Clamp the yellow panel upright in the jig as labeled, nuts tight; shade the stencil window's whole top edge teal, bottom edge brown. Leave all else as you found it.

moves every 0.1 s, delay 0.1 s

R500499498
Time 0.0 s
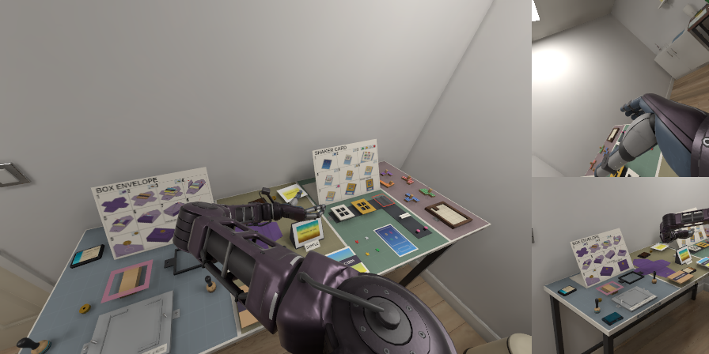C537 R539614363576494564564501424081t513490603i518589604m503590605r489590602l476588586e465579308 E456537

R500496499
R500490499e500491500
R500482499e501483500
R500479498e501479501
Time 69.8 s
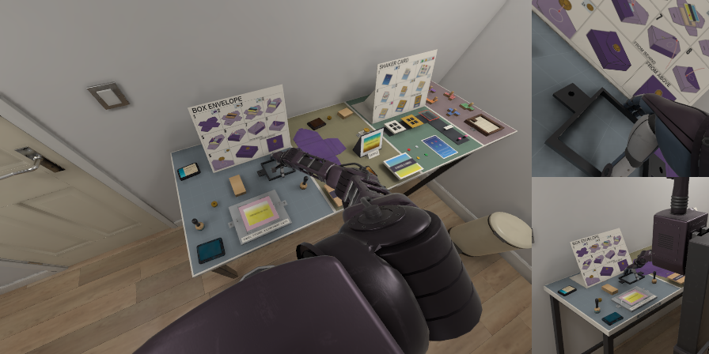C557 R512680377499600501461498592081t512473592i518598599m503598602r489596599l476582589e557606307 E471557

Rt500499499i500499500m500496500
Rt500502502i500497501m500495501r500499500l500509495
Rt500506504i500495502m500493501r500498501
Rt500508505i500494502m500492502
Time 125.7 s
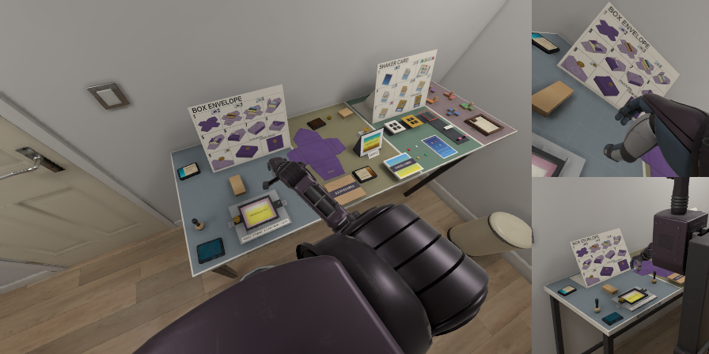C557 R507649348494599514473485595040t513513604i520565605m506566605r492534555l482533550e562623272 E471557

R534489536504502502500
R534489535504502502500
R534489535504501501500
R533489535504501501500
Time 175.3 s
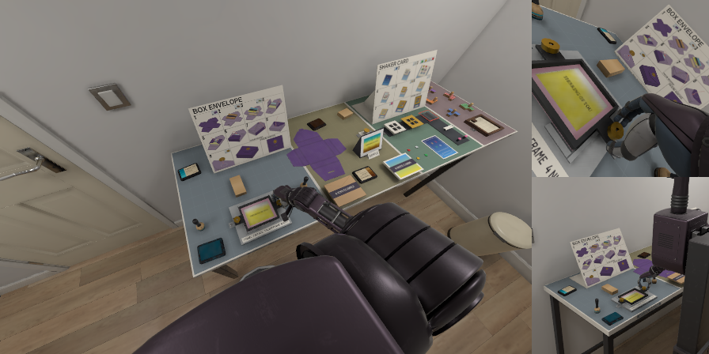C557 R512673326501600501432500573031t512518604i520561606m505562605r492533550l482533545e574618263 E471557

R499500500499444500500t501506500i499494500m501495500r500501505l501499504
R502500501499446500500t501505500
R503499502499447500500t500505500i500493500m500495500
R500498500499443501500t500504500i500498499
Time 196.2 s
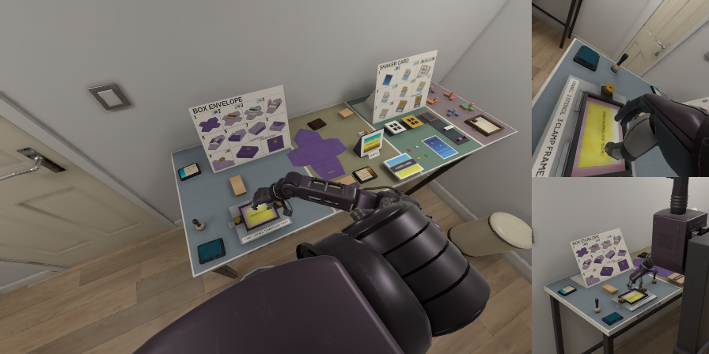C557 R494667318500600500400500507034t512516604i520563605m505563605r492534555l482533550e575608291 E471557

R481499491500480500500
R481499491500480500500
R481499492500480500500
R481500492500480500500
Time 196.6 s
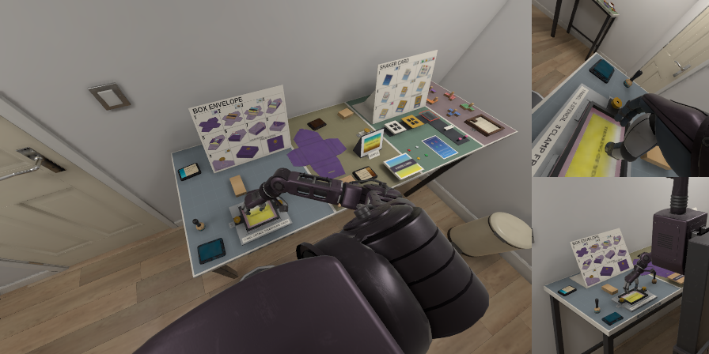C557 R487667315500600500402500480034t512516604i520563605m505563605r492534555l482533550e568609297 E471557

R481500492500480500500
R481500492500480500500
R481500492499480500500
R481500491499480500500
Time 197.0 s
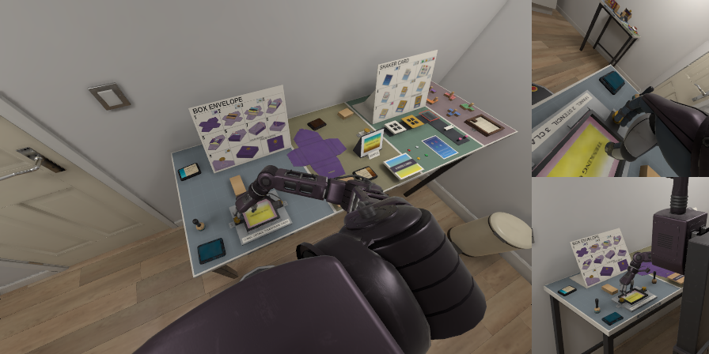C557 R480667312500600500411500454034t512516604i520563605m505563605r492534555l482533550e559611301 E471557

R482501492500481500500
R483503492500481500500
R486504494500484499500
R492502496500490499500
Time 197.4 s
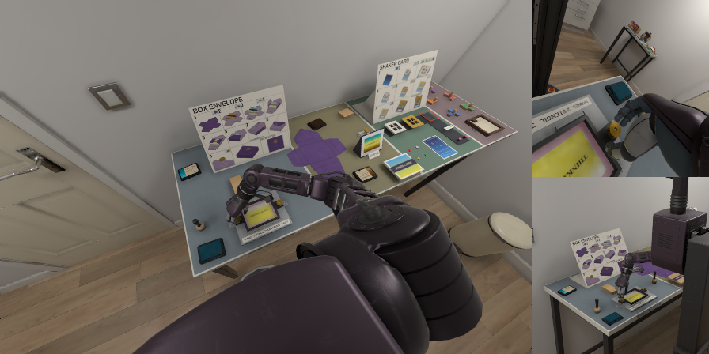C557 R473668309500600500427500432034t512516604i520563605m505563605r492534555l482533550e548612304 E471557

hold
hold
R500500499
hold
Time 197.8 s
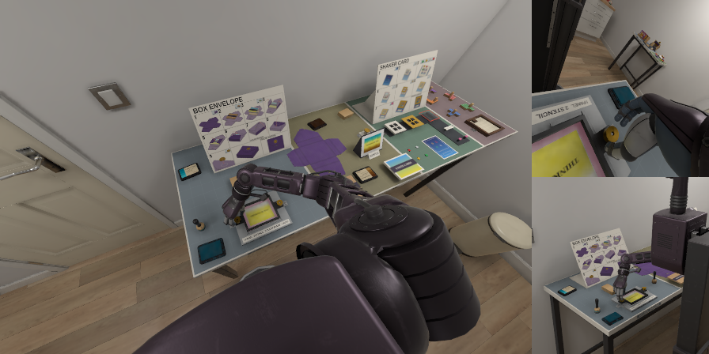C557 R471669308500600500433500426034t512516604i520563605m505563605r492534555l482533550e545612305 E471557

hold
hold
R499504499
R498508499
R498510499
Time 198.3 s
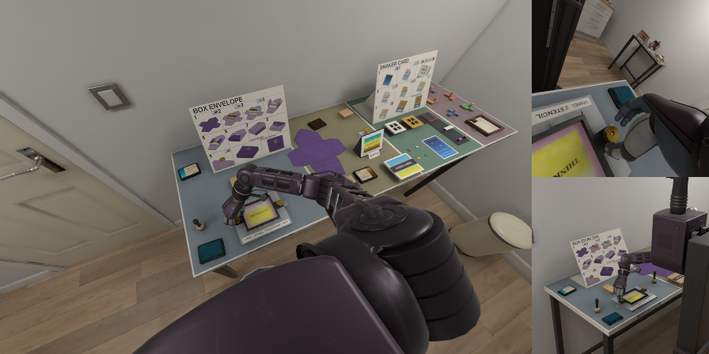C557 R471669308500600500433500426034t512516604i520563605m505563605r492534555l482533550e545612305 E471557

R498509499
R499506499
hold
hold
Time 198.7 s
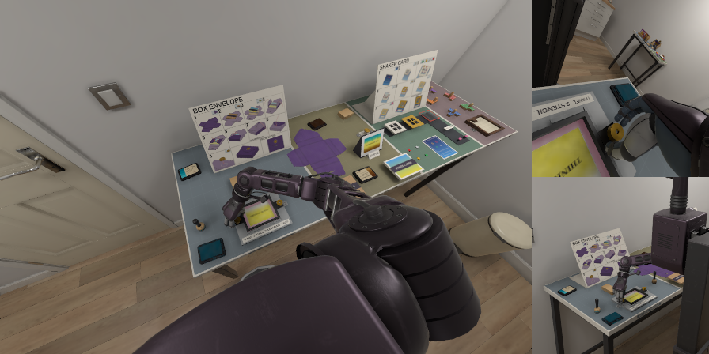C557 R470673308501600499433500426034t512516604i520563605m505563605r492534555l482533550e543613304 E471557

Rt500505500i500496500m500495500
hold
Ri500496500m500495500
Rt500504500i500496500m500495500
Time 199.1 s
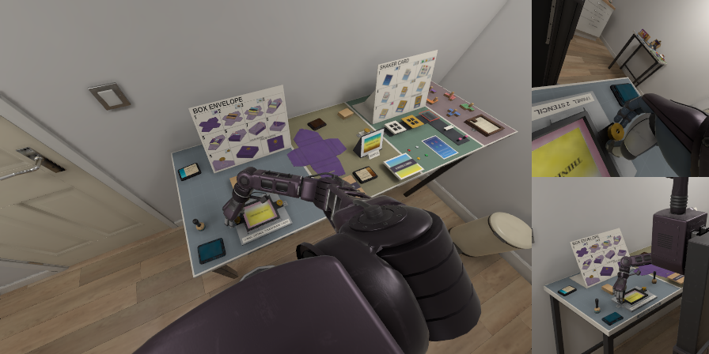C557 R470673308501600500433500426026t513520604i520560605m505559605r492534555l482533550e543613304 E471557

Rt500503500i500496500m500496500
Rt500504500i500496500
Rt500502499i499500500
Rt501507498i499498499m500496498r500500498l500500499
Rt501512497i499496499m500494498l500500498
Rt501512497r500500497l501500498
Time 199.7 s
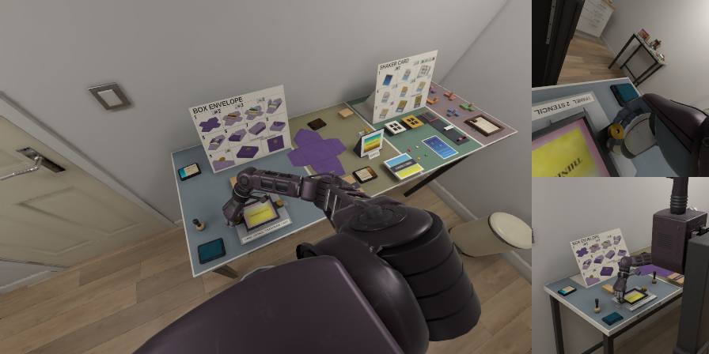C557 R470673308501600500433500426021t513523604i520556605m505556605r492534555l482533549e543613304 E471557

Rt501513497i499494499m500493498l501500498
Rm499492497r500500498l501500498
Rr500500498l500500498
Rr500500498l500500498
hold
Rr499500498l500500498
R499500499501513500500t502517495i499492498m500491497r499500498
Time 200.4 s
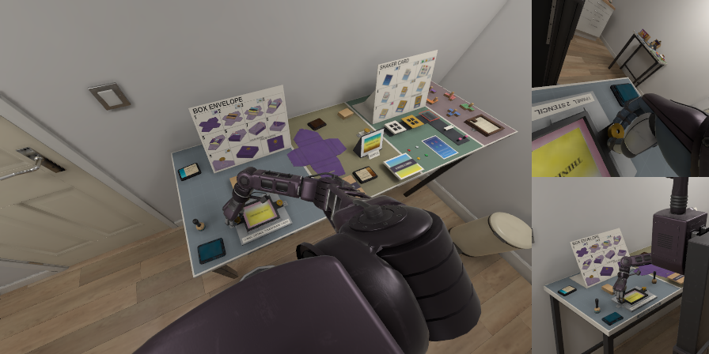C557 R470673308501600500433500426019t512523604i519555605m505555605r492534551l483533546e543613304 E471557

R499500499501535500500t502515496i500493498m500492497l500501498
R499500499501553500500t501514496i500494498r500501498
R499500499500560501500e531517461
R499499499500561501500t501516495i499494498m500492497l500501499
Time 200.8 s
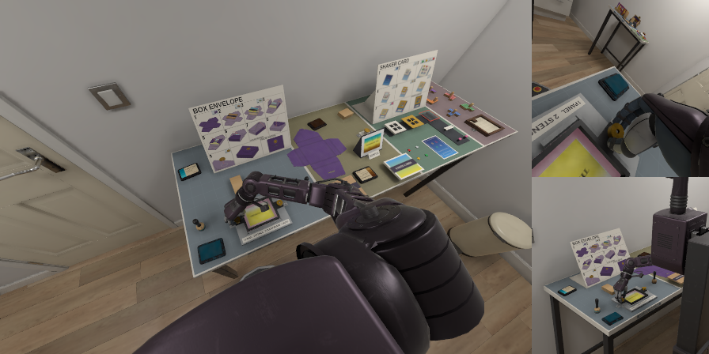C557 R470673308501600500410501457019t512523604i520555605m505554605r491534548l482534544e551615299 E471557

R498499499500562500500t502518494i498493498m500491496r500501499e505529435
R498499499500562500500t503520493i498492498m500490496
R499499500501562500500r500501500
R500500500501563499500t502510497i500496499m500495498e463522428
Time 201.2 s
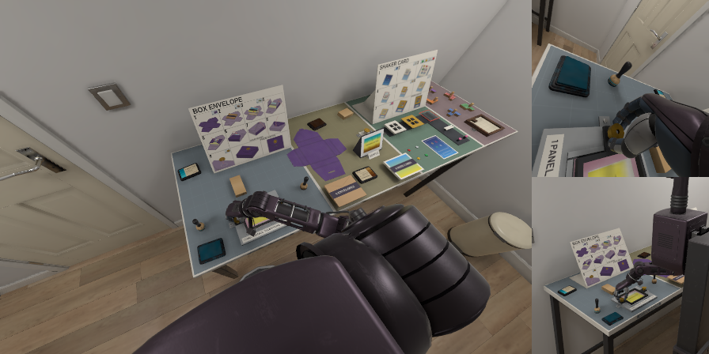C557 R470673308500600499407501536019t511523604i520555605m505555605r492535547l482535543e553626276 E471557

R500500500501563499500t500499500i501500500m499500500r500499500e457514445
R499499500t500497500i500502500m500502500r500499500
R499499500501494500500t500496500i500504500m500504500e511497517
R499500500500456499500t501496500i500504500
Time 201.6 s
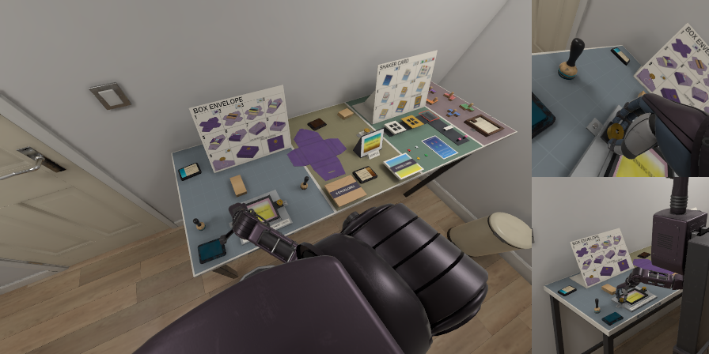C557 R471673309500600500457500590022t511521604i521556605m504556606r492534547l482535543e541632256 E471557

R501501501500440499500t500497500i500502500m500503500
R500501500499437500500t500498500i500501500m500502500r500500502l500500501
R499501499499437500500t501499500i499501500r500499503l500499503
R499501499499438499500t501505500i499495500m501494500r500500508l501498507
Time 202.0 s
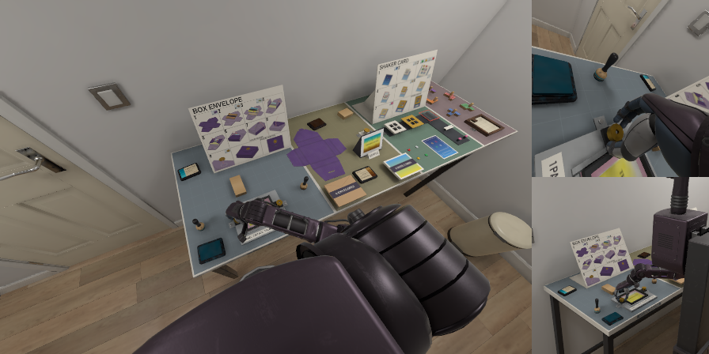C557 R470673308500600501410500543029t511518604i521559605m505560606r492534548l482535543e554624279 E471557

R500500500499438499500i500495500m500495500e489465562
R501500502499439500500m500494500
R500499501499438500500t501502500i500501500m500499499
R499499500499462500500t501508498i499497499m500496498r500500499l500500499
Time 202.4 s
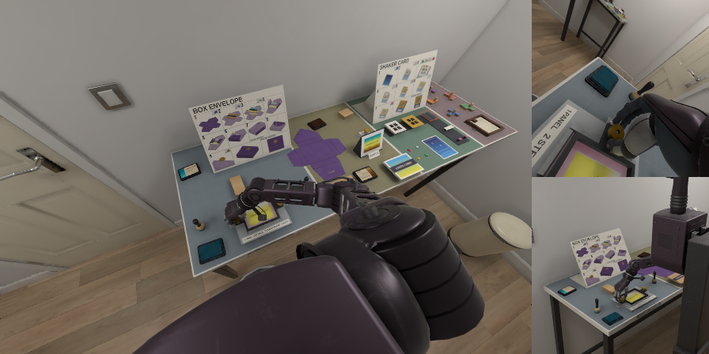C557 R470673308501600501407501464022t512521604i520556605m505556606r492534555l483533549e552612303 E471557

R499499499499506500500t501516495i498492497m500493496r500500497l500500498
R501500498499544500500t501519494i499490497m500492496
R501499498500559501500t501519494i499489497m500491497l501500498e532516467
R499498497500561501500t504518494r500500498l501500498
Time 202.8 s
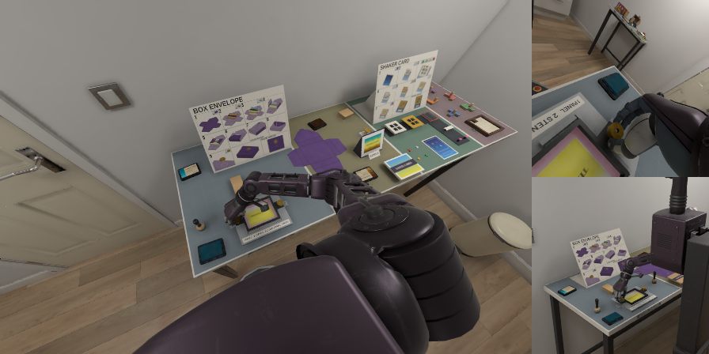C557 R471673308501600500410501457018t511524604i520555605m505554604r492534553l482533548e552610305 E472557

R498498498500561500500t506517495m499490497r500500498
R498499498500562500500t508517495r500500498l500500498
R499499499501563500500
R499498499501564500500t505509498i499496499m500496499
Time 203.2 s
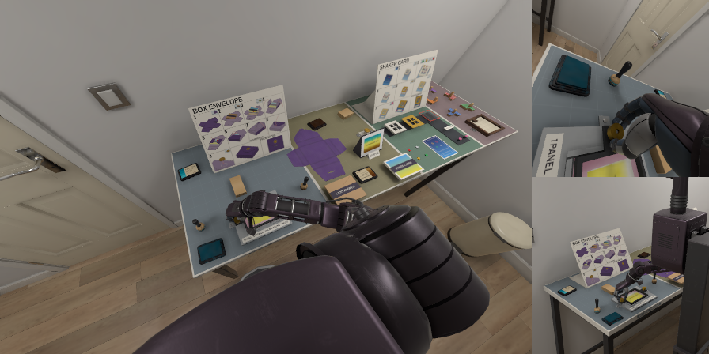C557 R470673308501600499407501536017t508524604i521554605m505554605r492534551l483533546e556621285 E471557

R499499499501564500500t500501500i500501500m501501500r500500501l500500501
R499499499501538499500t500498500i500502500m501503500
R499500499501493499500t501496500i500504500m501505500
R500500501501456499500t501496500i500504500
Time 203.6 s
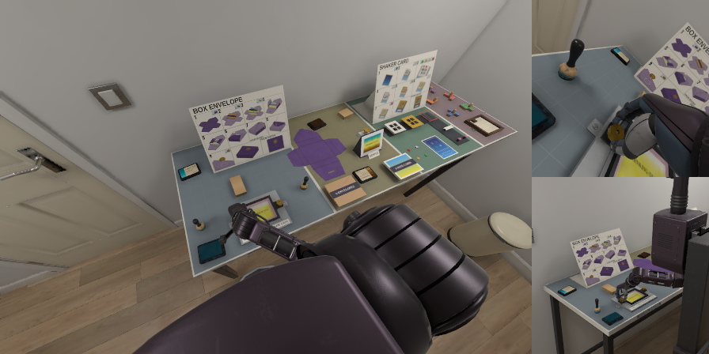C557 R470673308499600499457500590021t507523604i521555605m505557605r492534551l482533546e543631260 E471557

R500500501500441500500m500502500
R500500500499438500500t501498500i500502500m500502500r500500501l500500501
R499500499499437500500t503499500i499502500r500500502
R500500499499438500500t504505501i499496500m500495500r500500504l500500504
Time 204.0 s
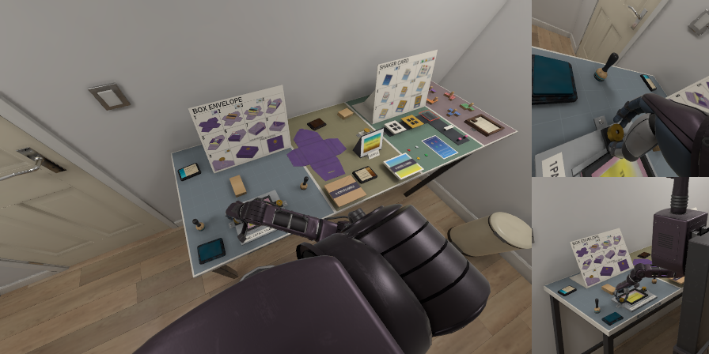C557 R470673308500600500410500543028t508519604i521559605m506560605r492534552l482533547e555624281 E471557

R500500501499439500500m500495500l500500503
R500500501499439500500m500495500e475474545
R499499501499438500500t501503499i499500500m500499499
R499499499499461501500t501510497i499496499m499495498r499500498l500500499
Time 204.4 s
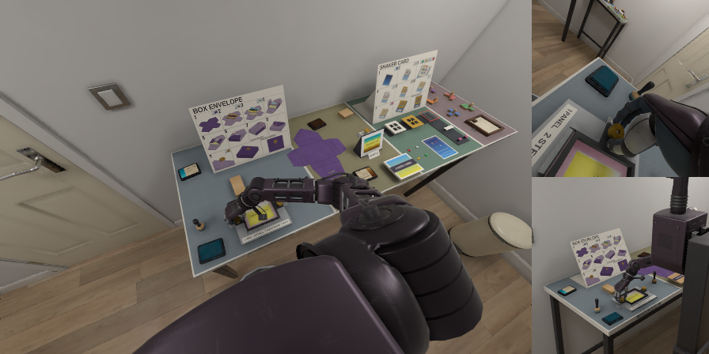C557 R470673308501600501407501463022t512522605i520556605m506557606r492534555l482533550e552610305 E471557

R499498499499501501500t501518494i499492498m499492497l501500498
R500499498500536500500t501520493i499490497m499491497r500500497
R500499498500551500500t501520493i499489497l501500498
R499499498500553500500t504519494m500490497r500500498l501500498
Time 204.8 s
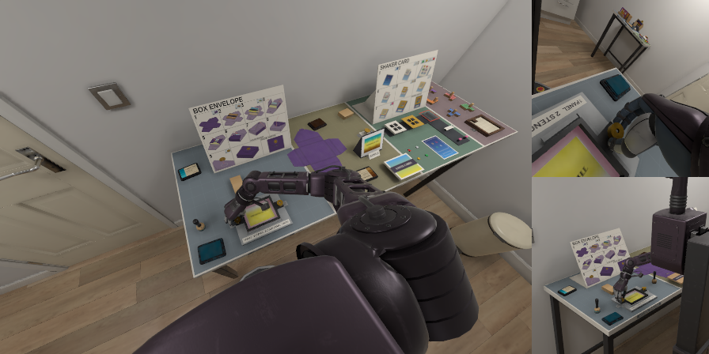C557 R471673308501600500412501452019t510524604i520556605m505555605r491534553l483533548e551609307 E472557

R498499498500554500500t507518494m500490496r500500498l500500498e517526455
R498498499501554500500t510518494r500500498l500500498
R499498499501554500500
R499498499501554500500t512517495i498493498m500492497r500500498l500500498
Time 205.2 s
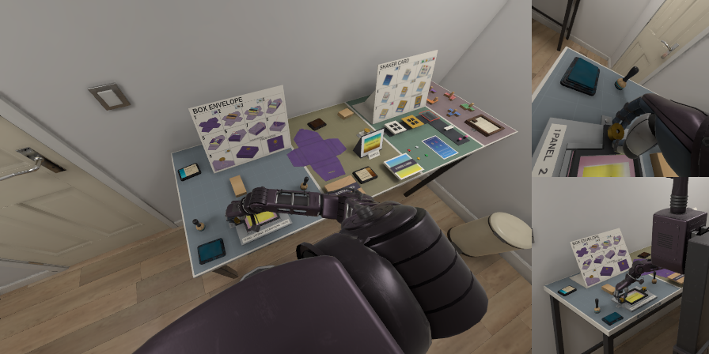C557 R470673308501600499402501520016t505525603i521554605m505554605r492534551l483533546e557618291 E471557

R499499499501554500500t513516496r500500498
R500499500501544500500t512515496i498494498l500501498
R499499499501525500500t512514497m500494498r500501498
R499500499501509499500t513512497i498494498m500495498
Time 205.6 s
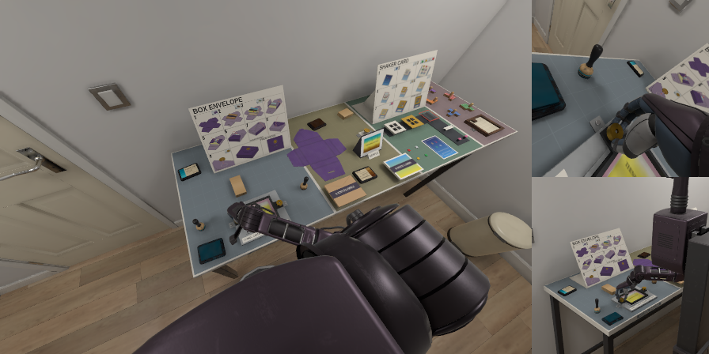C557 R470673308500600499436500577017t506525603i521555605m505554605r492534549l482533544e549629269 E471557

Rt513511497i498495498l500501499
R498500498t511510498m500497499r499501499
Rt510510497i498493498
Rt510514496i498490497m500497499r499501500l500501500
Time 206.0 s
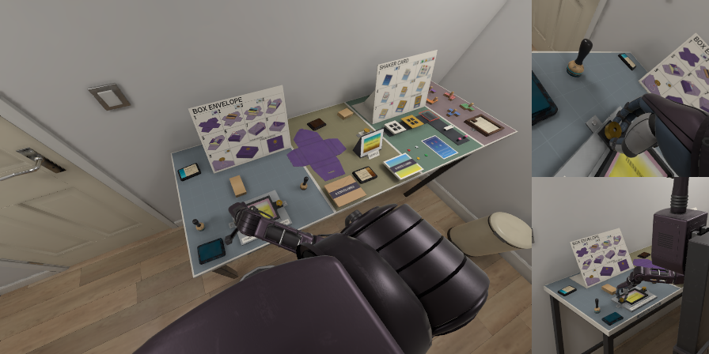C557 R471673308500600500443500582016t509525604i520556605m505552604r492535547l482534543e548629266 E471557

R496500497500502500500t511516495i498489497m500496498r500501500
R496500497499514500500
R496500497499526500500
R496499497500522500500
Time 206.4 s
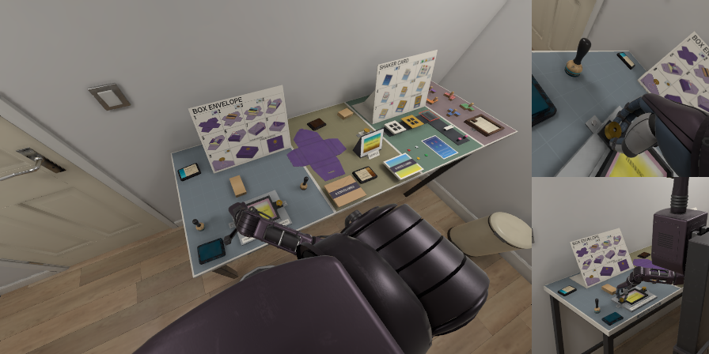C557 R471673308500600500448500585016t509525604i519555605m505551604r491536547l482535543e546630264 E471557

hold
R496500498500503500500
hold
hold
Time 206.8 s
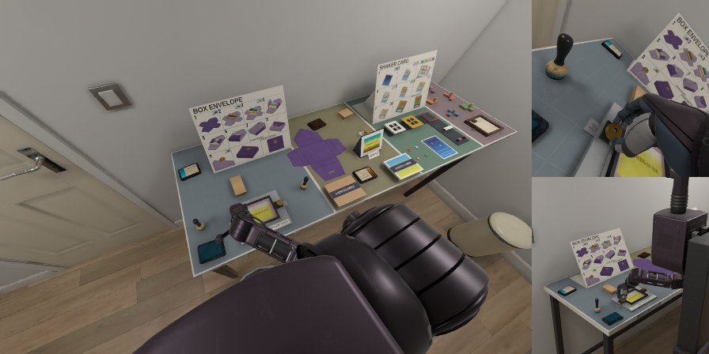C557 R471673308500600500465500594017t510525604i520556605m505553604r492536547l482535543e541631258 E472557

Rt509511497i499492498m500497499
Rt503504499i500497499m500499499
Rt500499500i500501500m500501500
Rt500497500i500503500m500503500
R497500499t501495500i499505500m500505500
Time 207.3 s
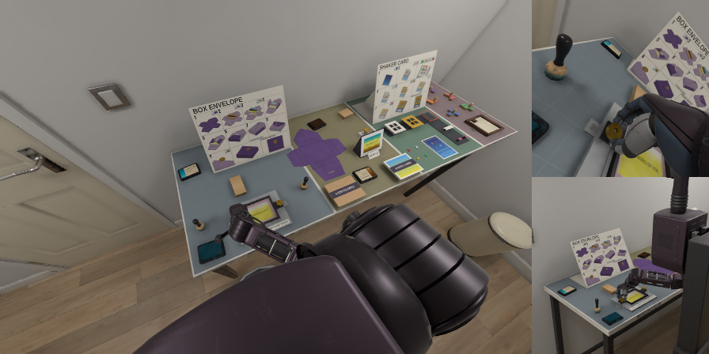C557 R471673308500600500466500594020t509523604i520557605m505554604r492536547l482535543e541631258 E471557

Rt503493500i500506500m500507500r500500501l501498502
Ri500503500m500507501r500498505l500499502
Rt502498500m500504501r500499504l500498505
R500498500i500499500m500501501l500499504
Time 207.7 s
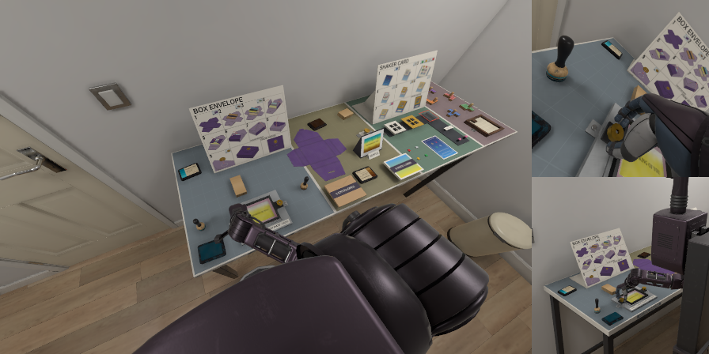C557 R470673308500600500466500594033t512517604i520562605m505562605r492534550l482534545e541631258 E471557

R499490500r500500502
R498480499500499500500t501500500
R492469499501495500500r500500502l500500501
R486464498501490501500i500501500l500500501
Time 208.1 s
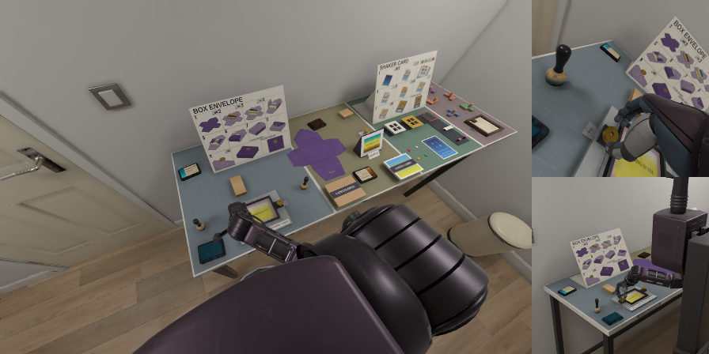C557 R470668308500600500465500594032t512517604i520561605m505562605r492534553l482533548e540631258 E471557

R476470497502485501500r500500502l501500501e488501512
R469481496502481502500l501500501e486501514
R464491495502480502500e485500516
R463495495502480502500r500499501l500500501
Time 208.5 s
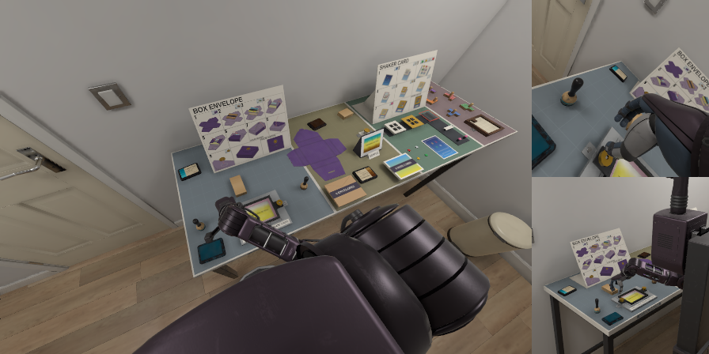C557 R461657307498600502446497584032t513517604i520562605m505562605r492534555l482533549e537631263 E471557

R463497495502480502500
R463498495502480502500
R464499495502480502500
R464499495502480502500e485493527
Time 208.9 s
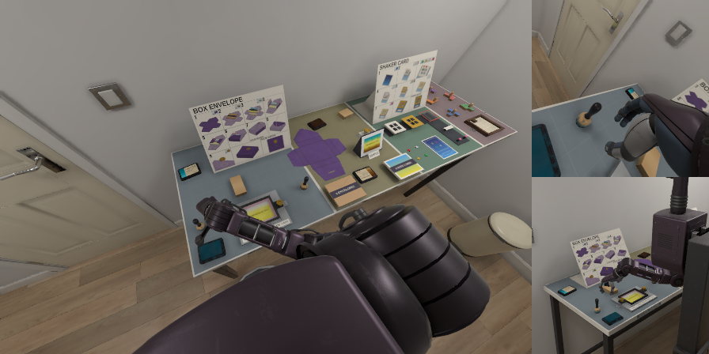C557 R446656305495600504426493567032t513517604i520562605m505562605r492533555l482533550e530631270 E471557

R467501495501481502500e488490532
R472504496501484502500e489491527
R483504498501490501500
hold
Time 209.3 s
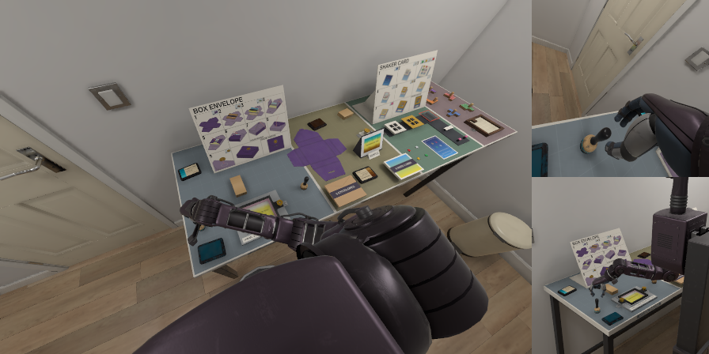C557 R434657304492600505412490547032t513517604i520562605m505562605r492533555l482533550e525628280 E471557

hold
hold
hold
hold
R500513499
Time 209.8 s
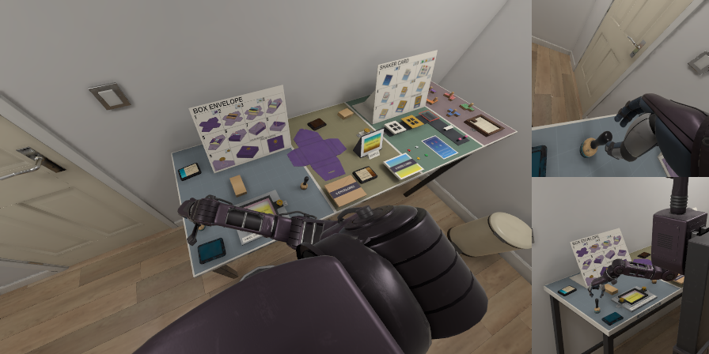C557 R434657304491599505411490545032t513517604i520562605m505562605r492533555l482533550e524627282 E471557

R500526499499499500500
R500534499
R500532499
R500525499
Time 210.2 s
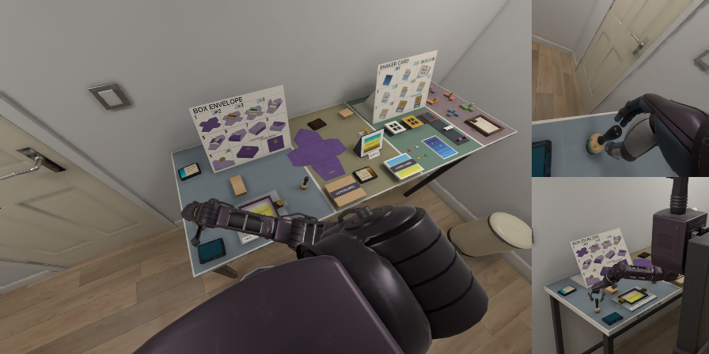C557 R434665304491600504411490545032t513517604i520562605m505562605r492533555l482533550e525628281 E471557

R500517499
R499508499
R499504499
hold
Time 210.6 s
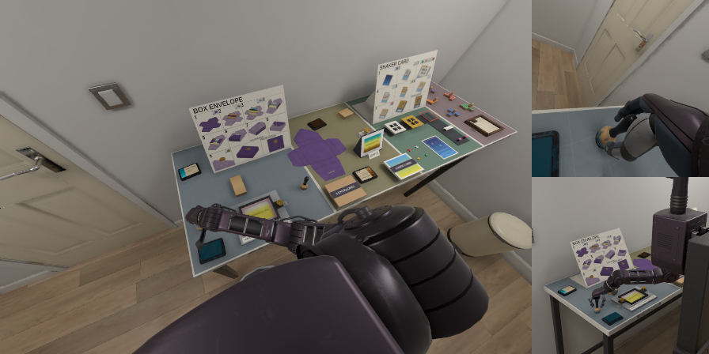C557 R434673304491600504411490545032t513517604i520562605m505562605r492533555l482533550e525628279 E471557

Rt500504500i500495500m500495500
hold
Rt500504500m500495500
Rt500503500i500495500m500495500
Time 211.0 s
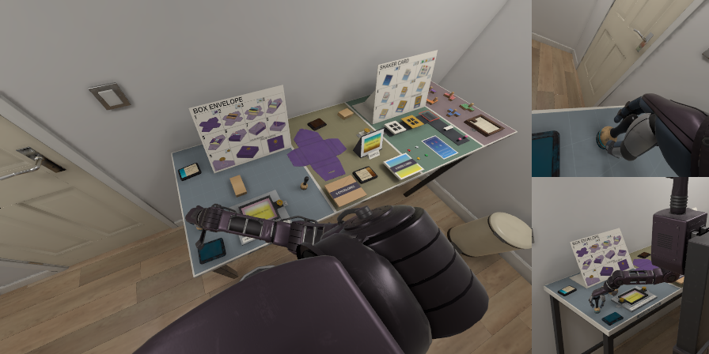C557 R434673304491600504411490545027t513519604i520559605m505558605r492533555l482533550e524628279 E471557

Rt500503500m500495500
Rt500503500i500495500m500495500
Rt500503500i500495500m500495500
Rt500503500i500495500m500495500
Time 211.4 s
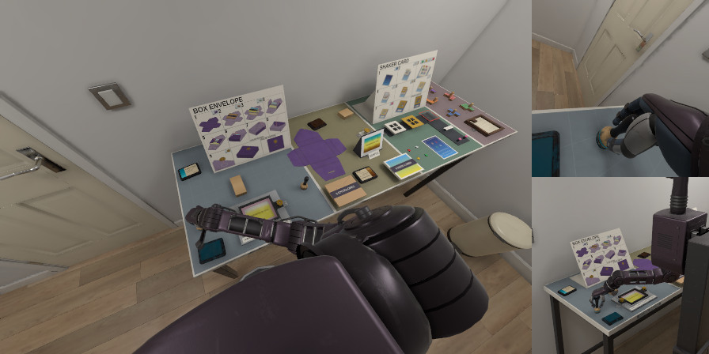C557 R434673304491600504411490545018t513523604i520554605m505553605r492533555l482533550e524628279 E471557

Rt500503500i500495500m500495500
Rt500499500i500495500m500494500
Ri500495500m500494500
Rt500501500i500499500m500499500
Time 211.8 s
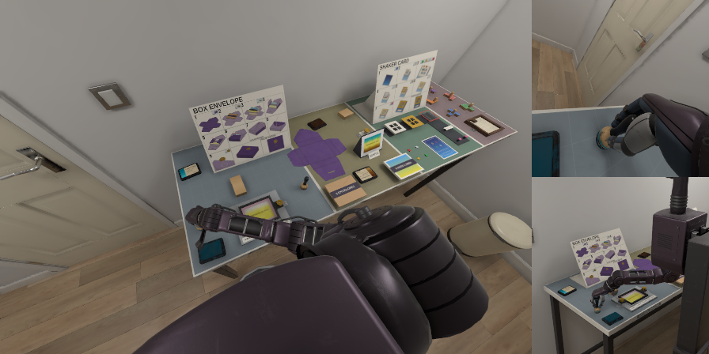C557 R434673304491600504411490545010t513525604i520549606m505547606r492533555l482533550e524628279 E471557

Rt500508498i499499499m500499498r500500499l500500499
Rt501514496i499498498m500498497r500500498l500500498
Rt501514496i499496498m500496497r500500497l501500498
Rt501511497i499494498m499494497l501500498
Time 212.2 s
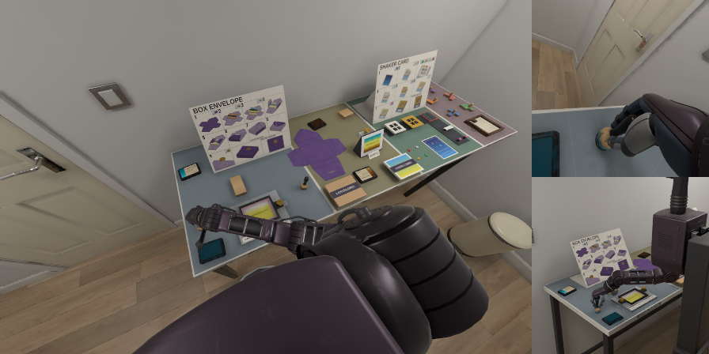C557 R434673304491600504411490545008t513526604i520548605m505546605r492533555l482533549e524628279 E471557

Rt500508499i499495499m499495498r500500498l501501498
Ri499495498r500500498
Rt501508498r500500498l500500498
Rr500500498l500500498
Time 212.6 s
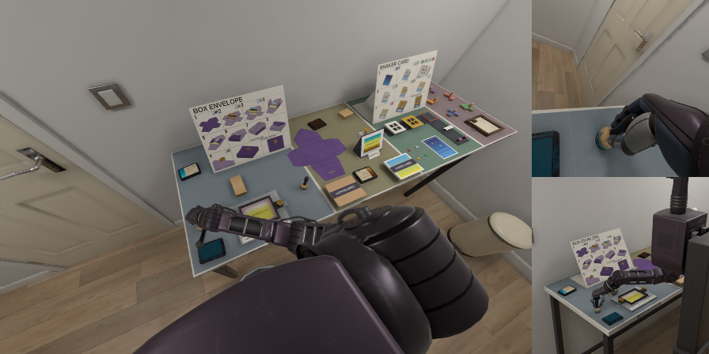C557 R434673304491600504411490545007t513526604i520548605m505545605r492533552l483533547e524628279 E471557

R500498500
R500493499m500497499r500500498l500500498
R504487493
R511480480
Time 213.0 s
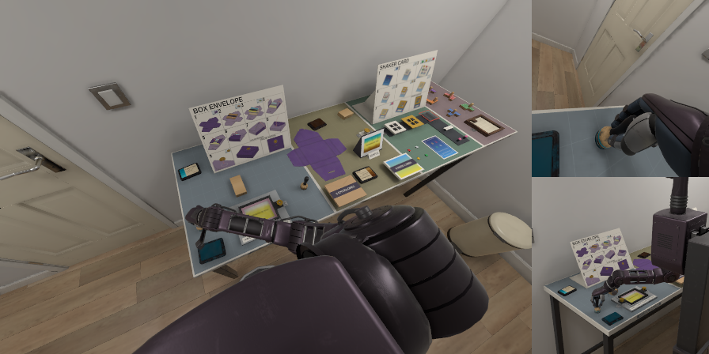C557 R434672304491600504411490545007t513527604i520548605m505545605r492533550l482533545e525628279 E471557

R520481466
R526489455t500509497i499494498r500501499l500501499
R528500454t500510497m500496498
R523506461t501512496i499493498m500495498
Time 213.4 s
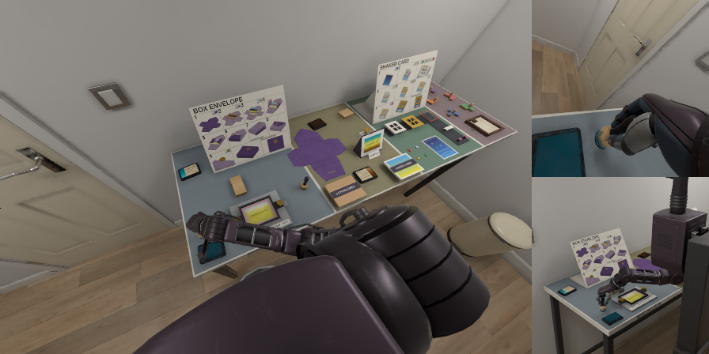C557 R441665292491600504411490545007t513527604i520548605m505545605r492533549l482533544e532630272 E471557

R515509474r500501499l500501499
R506509488t501508498i499495499m500497499
R501507497m500497498
Ri498495498r499501500
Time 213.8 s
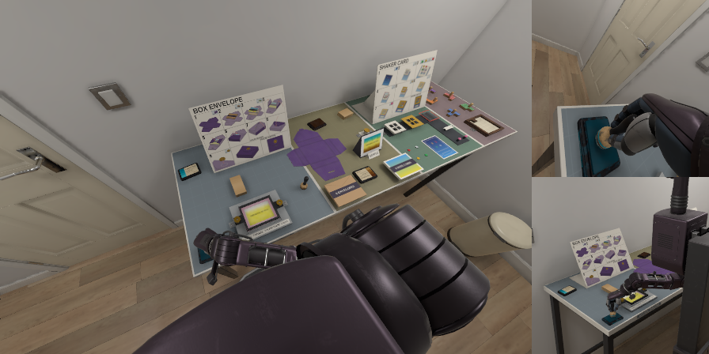C557 R448668281491600504411490545007t513527604i520548606m505545605r492535547l482535543e539631264 E471557

hold
R499501500
R499499500
R499496500
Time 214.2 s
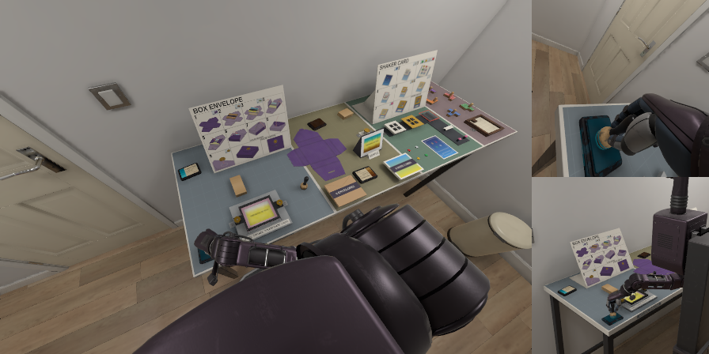C557 R448669281491600504411490545007t513527604i520548605m505545605r491535547l482535542e540631264 E471557

R499495500
hold
R499499500
hold
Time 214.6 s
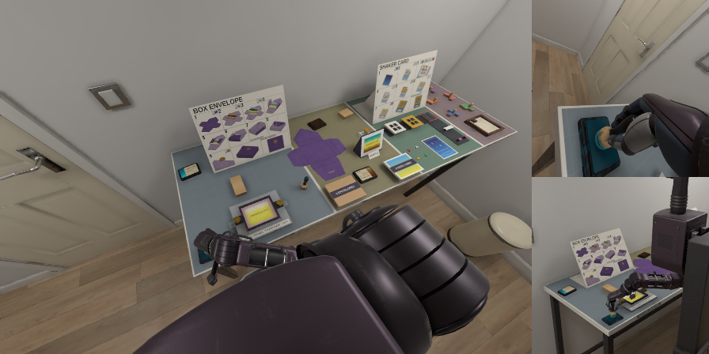C557 R448667281491600504411490545007t513527604i519548605m505545605r491535547l482535542e540631264 E471557

hold
R504485505501502500500e503499506
R510471512501503500500m500498499
R519470523500505500500
R526483531499506500500t500510497i499494498
